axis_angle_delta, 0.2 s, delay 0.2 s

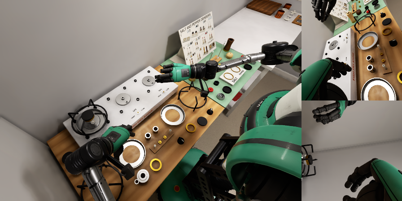R 458 20 306, 82 30 -49, -1 86 52, 13, tips 15 33 124, 23 61 126, 6 61 125, -10 40 66, -21 39 60. L 347 324 244, 0 0 -100, -35 94 0, 96, tips 15 12 123, 21 -106 124, 4 -106 125, -13 -107 122, -28 -104 102. Base. Camera 157 390 790, 40 -43 -81, -71 -71 2

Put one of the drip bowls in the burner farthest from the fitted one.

right position: -5.9 -6.6 -11.4; rotation: 0.25 0.83 -0.50 45.9; gripper: 1.3; index: 0.0 0.0 0.0; middle: 0.0 0.0 0.0; ring: 0.0 0.0 0.0; little: 0.0 0.0 0.0
left position: 0.0 0.0 -0.1
base: 0.0 0.0 0.0
